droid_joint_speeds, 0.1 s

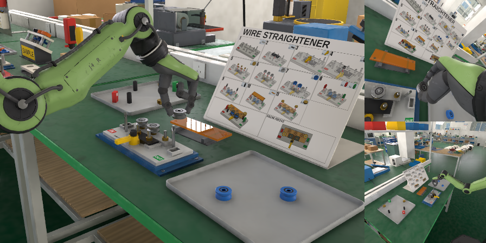R joints 30 19 87 -84 26, 619 -338 124, 0 -2 -100, 86 -51 1, 15, tips 16 25 124, 16 66 125, 7 45 63, -10 43 55. Torso joints 732. Base. Camera -50 -900 423, 72 60 -35, 64 -77 1

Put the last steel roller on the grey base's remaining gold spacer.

[-0.12, -0.23, -0.10, 0.27, -0.22, 1.00, 0.000, 0.000, 0.000, 0.000, 0.000, 0.000, 0.000, 0.000, 0.000, 0.000, 0.000, 0.000, 0.000, 0.000, 0.000, 0.00]
